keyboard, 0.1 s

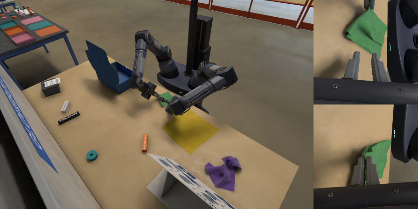R -50 837 944, 54 78 33, 56 -62 55, 2. L 40 818 833, -12 62 77, 57 -59 57, 21. Base. Camera 1675, -4 70 71, 100 6 0

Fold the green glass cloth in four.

R> x2 L> r2 k2 j1
